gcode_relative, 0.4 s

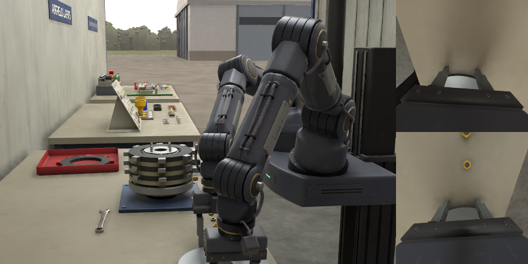R 368 331 834, 0 12 -99, -100 -1 0, 62. L 366 551 835, 0 -12 -99, 100 1 0, 62. Base. Camera 516 1374 1289, -10 -98 -18, -100 10 0

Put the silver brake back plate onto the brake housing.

T1 G91 G1 X-0.7 Y17.7 Z-0.4
T2 G91 G1 X-0.4 Y-17.4 Z-0.8
